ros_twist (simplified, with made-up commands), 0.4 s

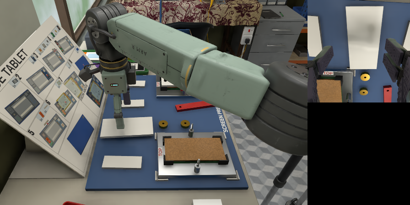R 754 -233 917, -1 0 -100, -23 -97 0, 84. Camera 792 234 1333, -20 -74 -64, -96 27 -1

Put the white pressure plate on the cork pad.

twist: {linear: {x: 0.031, y: -0.028, z: -0.056}, angular: {x: 0.00, y: 0.01, z: 0.01}}
gripper: {position: 0.084}
